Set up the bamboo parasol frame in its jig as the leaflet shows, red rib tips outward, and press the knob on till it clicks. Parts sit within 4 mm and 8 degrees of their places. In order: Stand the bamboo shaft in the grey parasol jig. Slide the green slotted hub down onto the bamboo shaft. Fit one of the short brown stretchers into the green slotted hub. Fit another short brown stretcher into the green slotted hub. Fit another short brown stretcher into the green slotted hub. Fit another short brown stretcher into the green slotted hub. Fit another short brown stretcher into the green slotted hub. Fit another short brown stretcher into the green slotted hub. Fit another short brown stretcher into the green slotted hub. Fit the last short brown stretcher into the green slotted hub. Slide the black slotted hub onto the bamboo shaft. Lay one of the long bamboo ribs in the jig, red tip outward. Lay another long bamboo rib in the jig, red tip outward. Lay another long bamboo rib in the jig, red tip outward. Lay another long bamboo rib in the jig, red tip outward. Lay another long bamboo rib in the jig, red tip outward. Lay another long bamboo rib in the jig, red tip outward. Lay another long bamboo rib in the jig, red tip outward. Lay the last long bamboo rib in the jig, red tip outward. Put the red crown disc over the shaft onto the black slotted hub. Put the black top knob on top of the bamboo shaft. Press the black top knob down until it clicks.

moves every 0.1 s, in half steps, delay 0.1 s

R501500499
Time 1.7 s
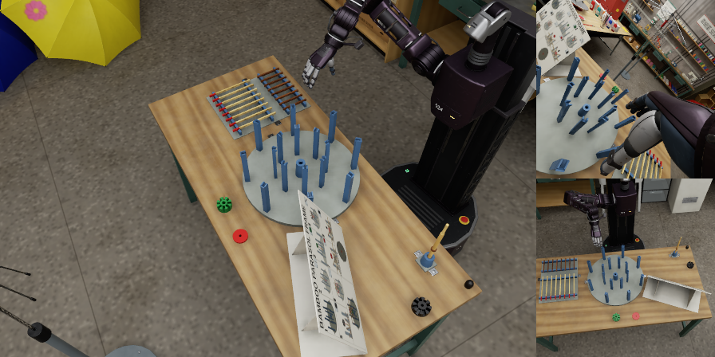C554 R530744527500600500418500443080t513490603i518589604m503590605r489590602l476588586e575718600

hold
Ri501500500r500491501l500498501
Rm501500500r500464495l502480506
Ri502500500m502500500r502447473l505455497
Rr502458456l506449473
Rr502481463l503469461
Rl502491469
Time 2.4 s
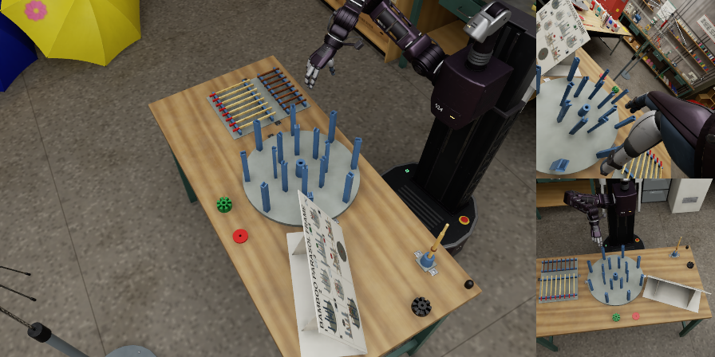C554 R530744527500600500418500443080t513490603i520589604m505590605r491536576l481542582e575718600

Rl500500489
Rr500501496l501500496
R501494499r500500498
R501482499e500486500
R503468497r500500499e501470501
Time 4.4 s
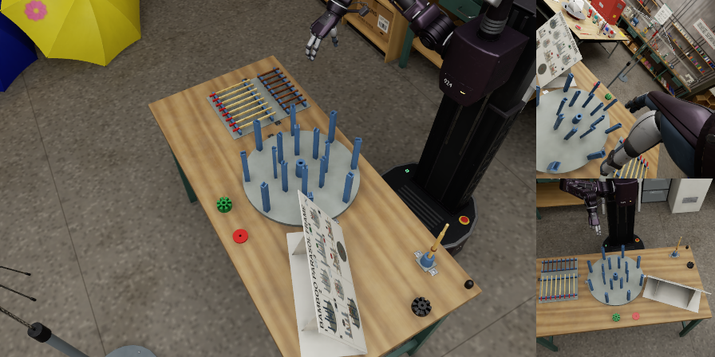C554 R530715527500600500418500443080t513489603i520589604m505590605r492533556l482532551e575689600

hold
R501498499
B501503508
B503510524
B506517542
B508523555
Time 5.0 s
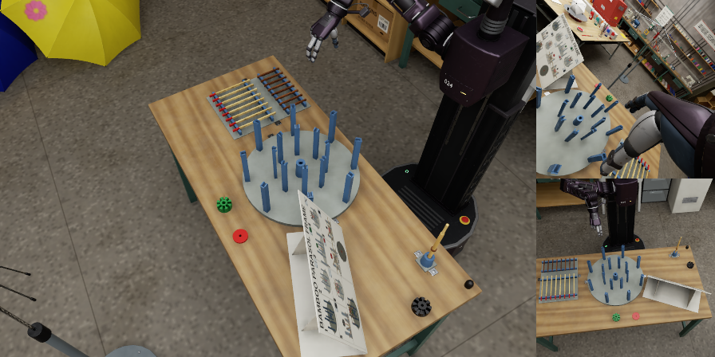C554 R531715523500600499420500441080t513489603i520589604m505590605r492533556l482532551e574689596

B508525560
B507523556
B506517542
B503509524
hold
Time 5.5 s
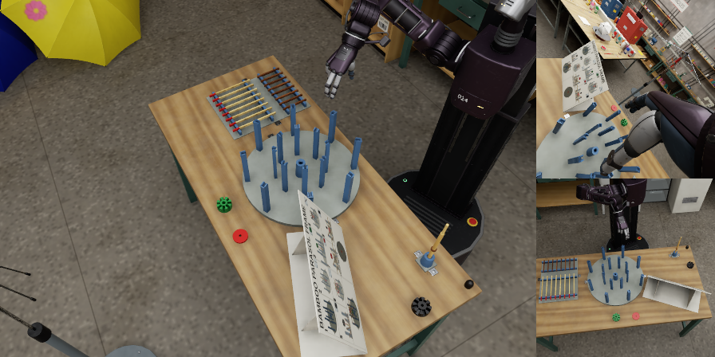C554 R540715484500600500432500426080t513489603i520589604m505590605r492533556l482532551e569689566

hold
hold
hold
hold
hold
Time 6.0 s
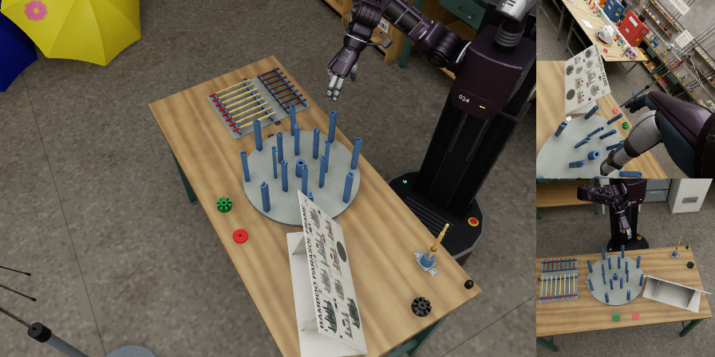C554 R541715483500600500433500426080t513489603i520589604m505590605r492533556l482532551e569689564

hold
R504500499500498500500t500501500i500499500m500499500
R517508480500492500500t500512501i500485501m500488500e490510490
R531518460500484500500t500512501e486510480
R547532439500476500500t500514501i500488500m500488500
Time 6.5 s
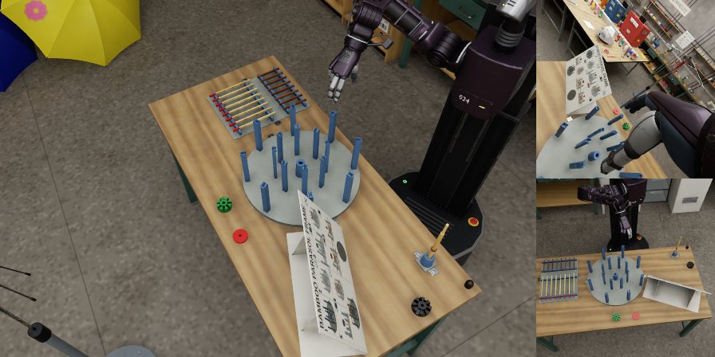C554 R542716482500600500435500424079t513493604i520584605m505586605r492533556l482532551e568689564

R558538425500470500500t500513500i500489500m500488500
R567542417500466500500t500513500i500488500m500488500e482504445
R571544412500464500500t500513500i500488500m500488500
R571546412499464499500t500511500i500495500m500488500
R571546412499462499500t500503500i500495500m500495500
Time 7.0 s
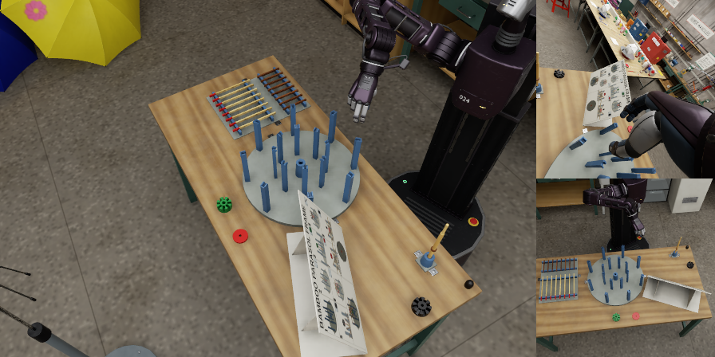C554 R556725464500600501456501410038t513514605i520563605m505566605r492533556l482532551e564690551

R572546411497462500500t500503500i500496500m500495500
R571546410499462501500t500504499m500497499l500500499e500504415
R571546410500462500500t501517495i499492498m500491497r500501498l500500498e504506411
R571546410499462499500t500506499i500497499m500497499r500501500l500500499e506514407
R571546410499464499500t500497501i500502500m500502501r500500501l500500501
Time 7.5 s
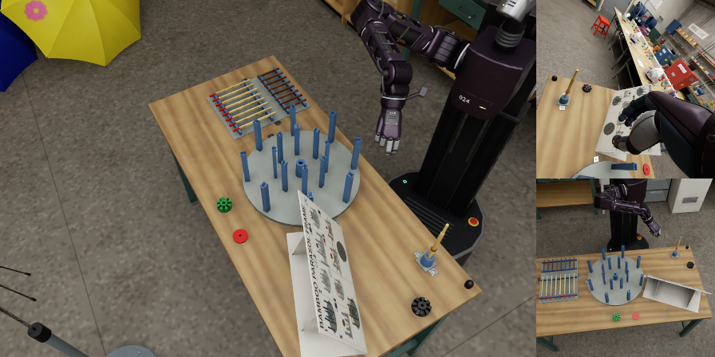C554 R573737442500600501487501401018t513525603i520555605m505556604r492534555l482533550e563690531

R569546411497464500500m500504502l500500501
R572546411497462500500
R572544411497462500500e524542402
R572544411500464500500e533546400
R569544411499464501500e538552403
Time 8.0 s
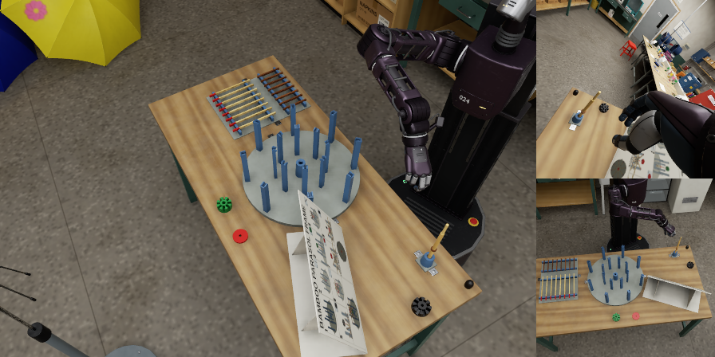C554 R590748420500600500518500402022t513522604i520557605m505557605r492534556l482532550e567698507

R565542418499466501500e541556411
R557538429497470500500e543554424
R547534445497476500500e540546438
R534532460497484500500
R520526477499490501500
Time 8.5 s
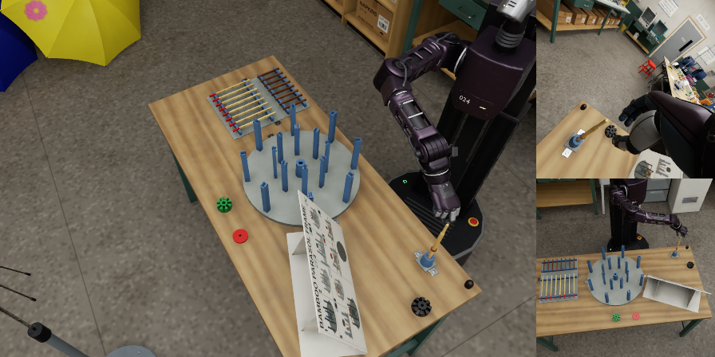C554 R604758401500600500544500410022t513522604i520557605m505557605r492534556l482532550e577711486

R510518490
R504508496
R501504499
hold
hold
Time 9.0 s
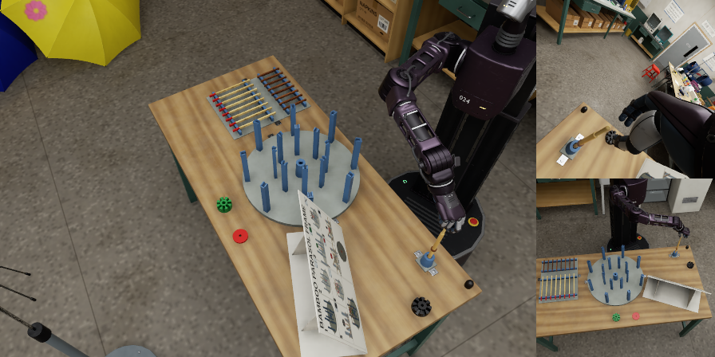C554 R607762398500600500548500412022t513522604i520557605m505557605r492534556l482532550e580715482

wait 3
R504498501
hold
R504498501
hold
hold
R514518509
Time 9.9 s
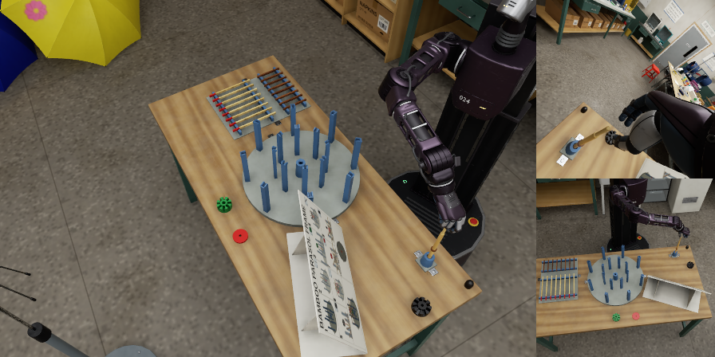C554 R607762398500600500548500412022t513522604i520557605m505557605r492534556l482532550e579715482

R524538513
R520560511
R510568504
R504568501e500530494
R504558501
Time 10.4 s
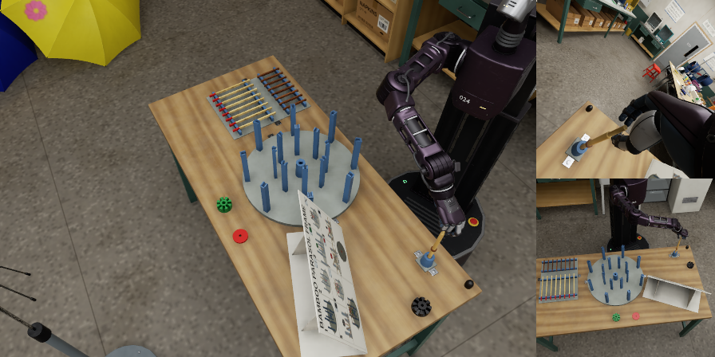C554 R610773400500600500548500412022t513522604i520557605m505557605r492534556l482532550e578719482

R504542501500500500500
R503526500
R500512500
hold
hold
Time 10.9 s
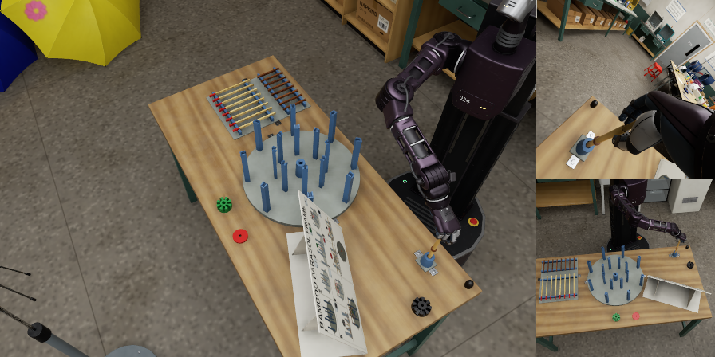C554 R610782400500600500548500412022t513522604i520557605m505557605r492534556l482532550e579724481

Rt500505500i500496500m500495500
hold
Rt500505500i500496500m500494500
Rt500504500i500496500m500494500
Rt500504500i500496500m500494500
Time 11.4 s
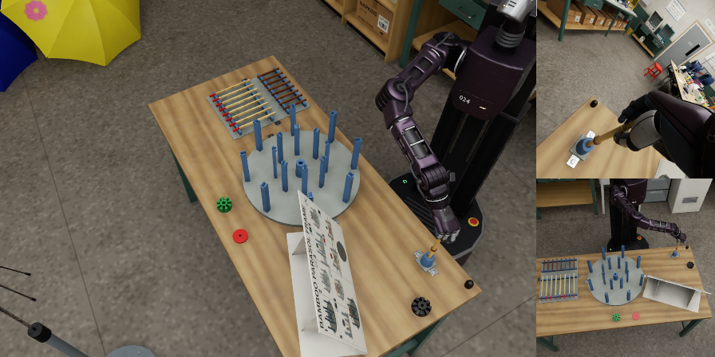C554 R610782400500600500548500412012t513527604i520553605m505551606r492534556l482532550e579724481

Rt500504500i500496500m500494499
Rt500504500i500496500m500494499
Rt500501499i500499500m500499499
Rt500506498i500498499m500499499r500500499l500500499
Rt501511496i499496498m500498498r500500497l501500498
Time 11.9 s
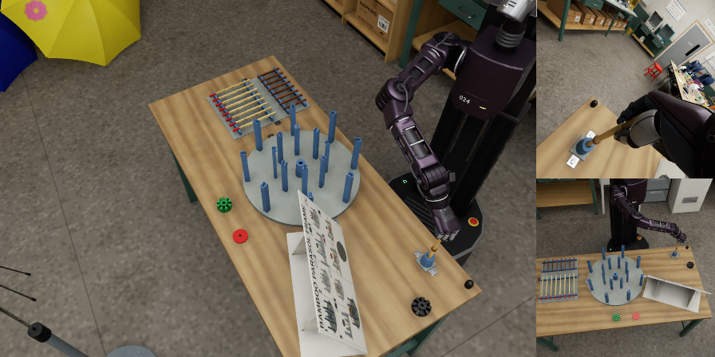C554 R610782400500600500548500412006t513529605i520550606m505545605r492534556l482532550e579724481

Rt501512496i499495498m500496498
Ri499494498r500500497l501500498
Ri498492497l501500498
Rm500498500r500500498
Rm500499500r500500498l500500498
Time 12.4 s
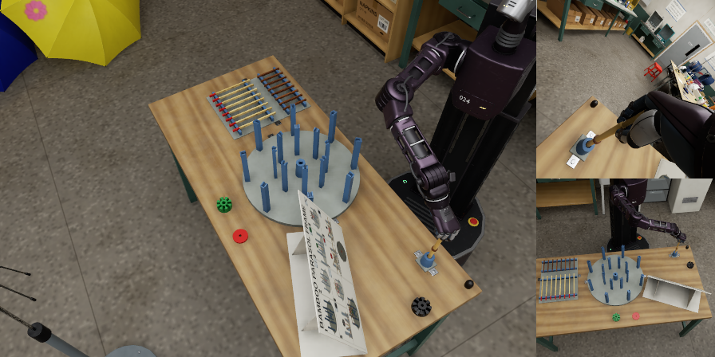C554 R610782400500600500548500412002t513532604i520550605m505543604r492534552l483533547e579724481

hold
R503486500r500500498l500500498
R503464500
R501442501
R503428503m500501500r500501498l500501499
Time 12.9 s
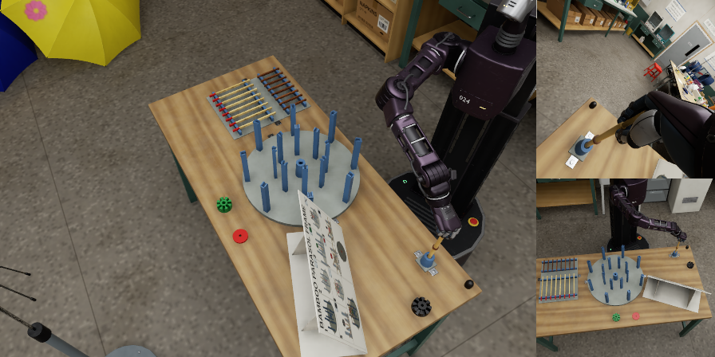C554 R610778399500600500548500412002t513532604i520550605m505542604r492533549l482533545e579722481

R491426511500502500500
R473428527500504500500e479452532
R450436549500508500500
R431442566500510500500
R422450575501512499500
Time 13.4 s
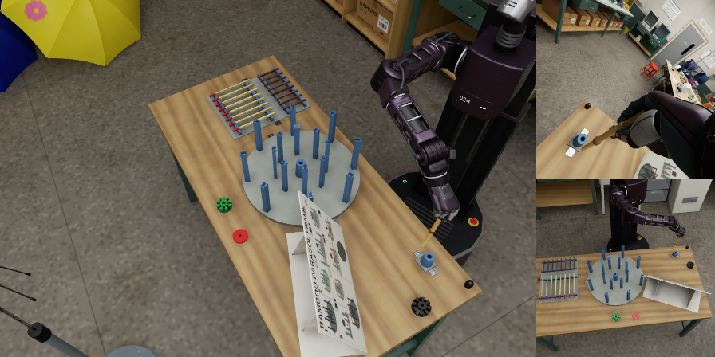C554 R603761406500600500544500410002t512532604i520551605m505543604r492534548l482534544e574712488

R419454578501512499500e450472586
R421456576501512501500e457474588
R422454578501512501500e463478588
R422456578501512501500e469486588
R421454576501512499500e473490586
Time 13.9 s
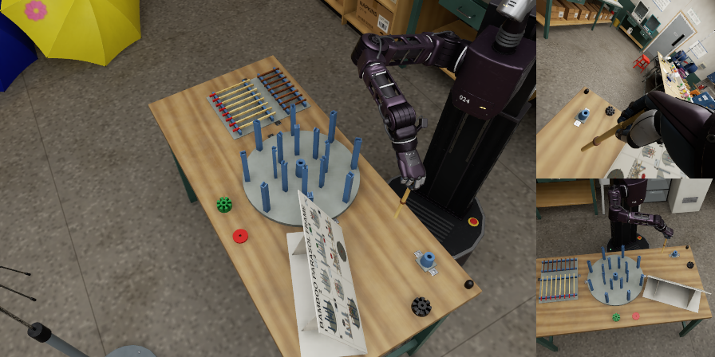C554 R583750425500600499535500406002t512532604i520551605m505543604r492534548l482534544e562705510

R419454578501512499500e479494583
R421454576501512501500e483496579
R422456575501514501500e489498576
R422456575501514501500t503509497i499491497m500501501r500501499l500501499e491500571
R421460576500512500500e494502565
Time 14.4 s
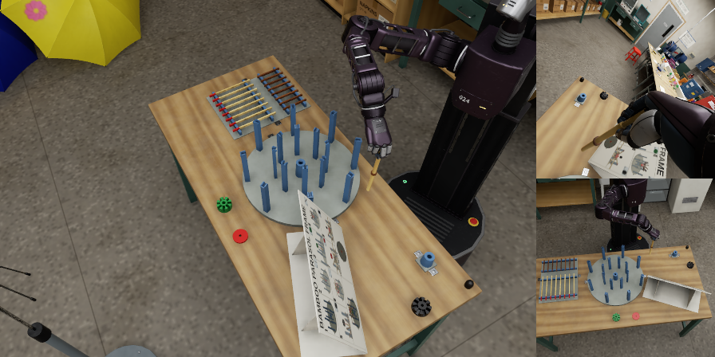C554 R562739444500600499524499403002t512532604i520551605m505543604r492534548l482534544e557704530

R418466579500512500500e496506564
R415474579503514500500e498508558
R416482580503514500500e500512554
R416488580501514501500e500516551
R415492582501514501500t502507498r499501500l500501500e500516545
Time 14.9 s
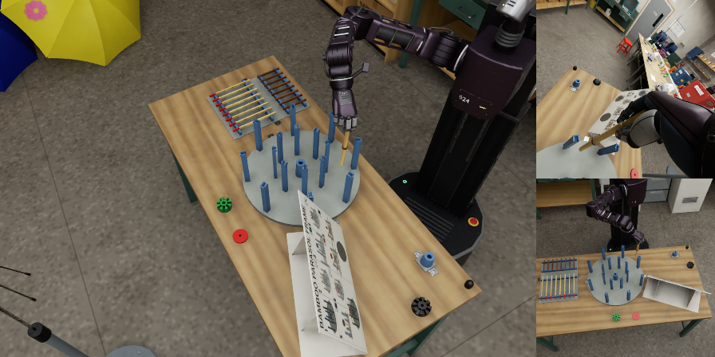C554 R541732464500600500513500401002t513532604i520551605m505544605r492535547l482535543e556705546

R415504579501512501500t502509497e500516537
R423526573500512500500i498490497e500522537
R433554563501510501500t502508498i498491497
R443576554501510501500t502506498i498493497
R453590544501508501500
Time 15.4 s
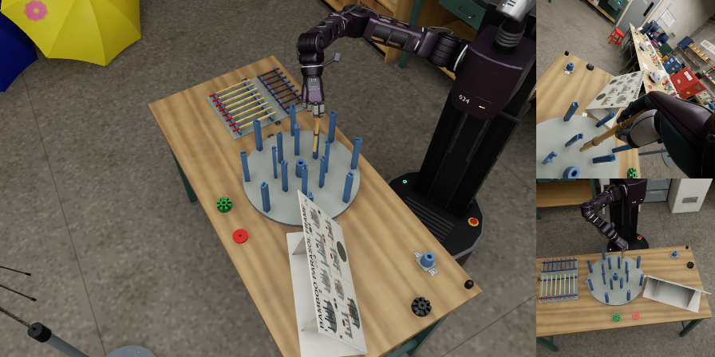C554 R521739482500600500503500400002t513532604i520550605m505544605r491536547l482535543e556711556

R462586538500506500500m500501501
R470574530500504500500
R480560523500504500500
R490546513
R497530506
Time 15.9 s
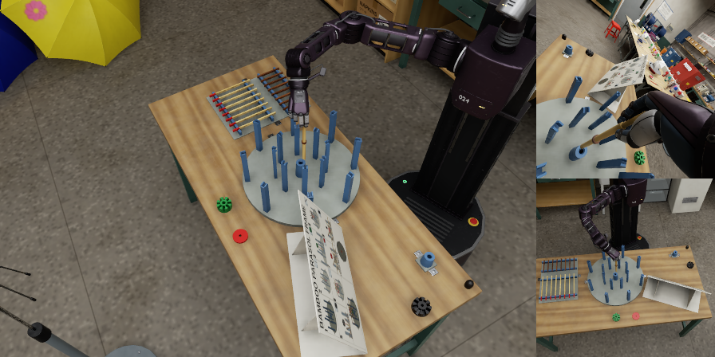C554 R513758490501600500498500400003t513532604i520550605m505545605r491536547l482535543e556720561

R500514500
R501506499
hold
hold
hold
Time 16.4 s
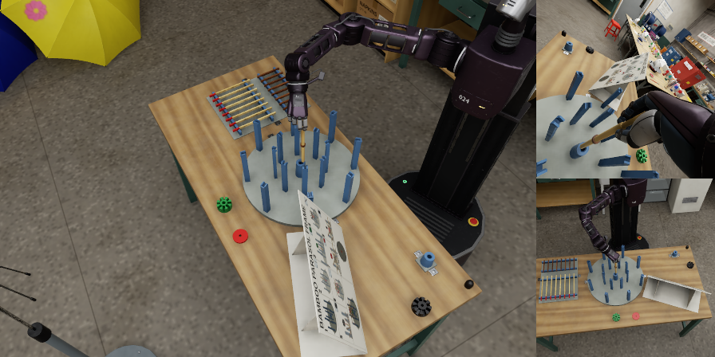C554 R512761491500600500498500400003t513532604i520550605m505545605r491536547l482535543e556721561

hold
R497500500
R492504500
R493506499
R496504499
hold
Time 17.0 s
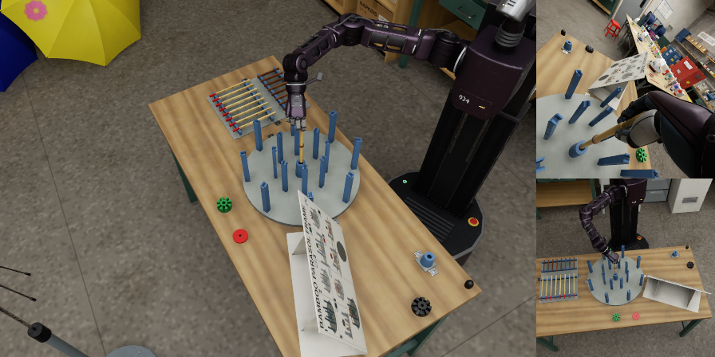C554 R511762491501600500498500400003t513532604i520550605m505545605r491536547l482535543e555722560

hold
hold
hold
hold
R503506500
R503512500
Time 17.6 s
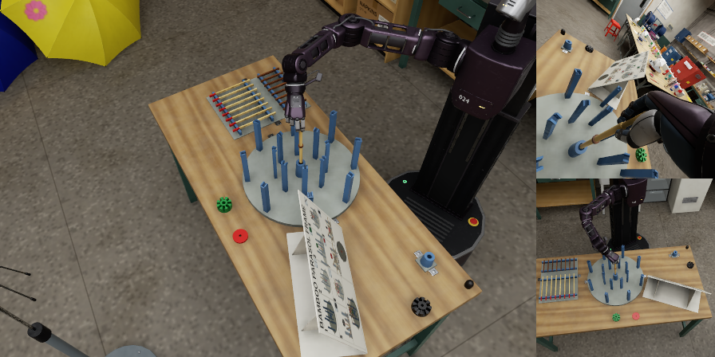C554 R510762491500600500498500400003t513532604i520550605m505545605r491536547l482535543e555722560

R503516500
R503516500
R503514500
R503510500e500498500
R501504499
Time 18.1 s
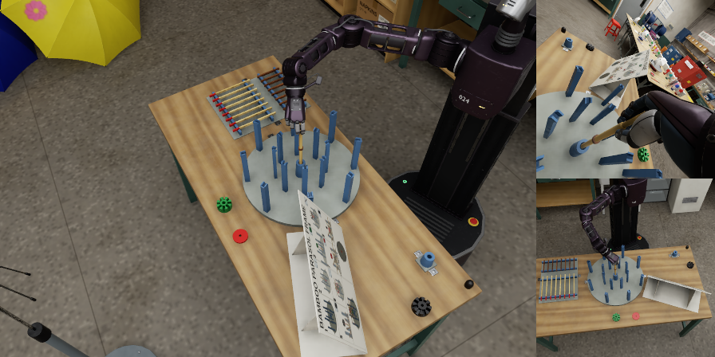C554 R510766491501600500498500400003t513532604i520550605m505545605r491536547l482535543e555723560

hold
R503500500
hold
hold
hold
R504512501
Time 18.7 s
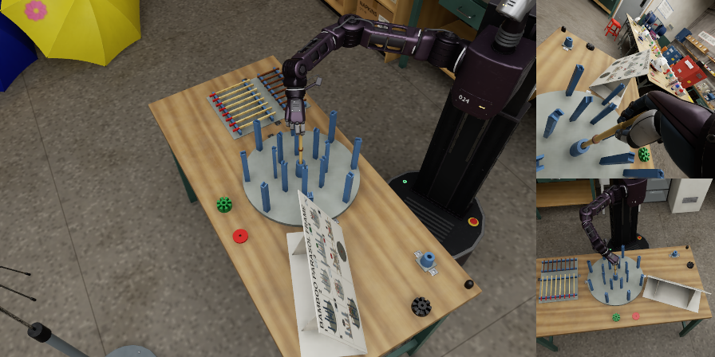C554 R510767491500600500498500400003t513532604i520550605m505545605r491536547l482535543e555723560

R504528504
R504538504
R503540503
R504540501
R503538500
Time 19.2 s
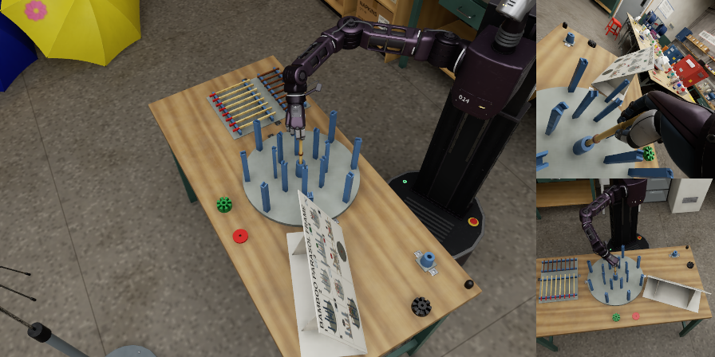C554 R510775492500600500498500400003t513532604i520550605m505545605r491536547l482535543e555725561

R503530500
R503520500
R503508500
hold
hold
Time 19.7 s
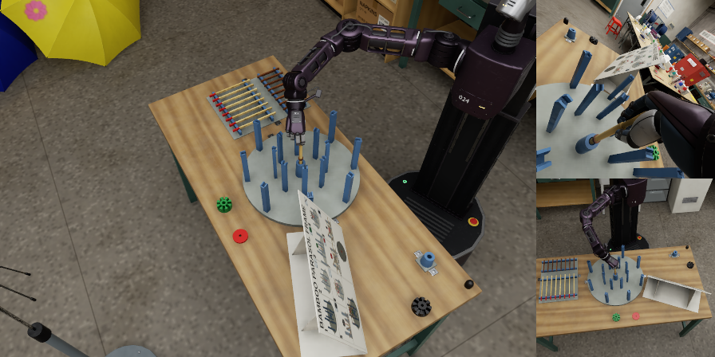C554 R510781492500600500498500400003t513532604i520550605m505545605r491536547l482535543e555728561

Rt503506498i499493498m500499499
hold
hold
Rt501503499i499497499
Rt499500500i499500500m500500501
Rt500498500i500502500m500503501
